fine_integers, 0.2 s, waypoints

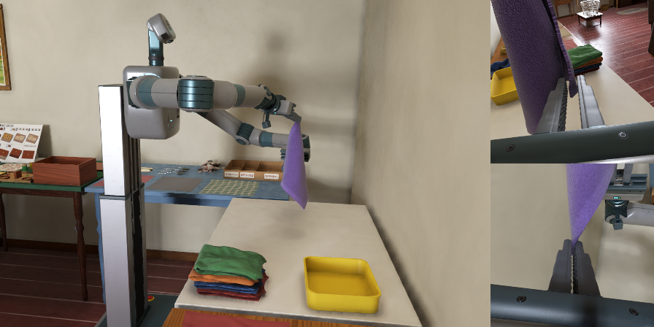R 654 -79 1284, 55 75 -37, -81 59 0, 4. L 620 -17 1064, -28 -92 -28, -96 29 0, 16. Base. Camera 611 -1740 1472, -9 97 -22, 99 10 2
65382,-7864,128427,-9115,17834,6134,384,61981,-1729,106351,11645,-15605,8717,1630,0,0,0

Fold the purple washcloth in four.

65382,-7814,128430,-9080,17838,6102,634,62420,-2087,106151,11632,-15680,8769,361,45,-23,-1
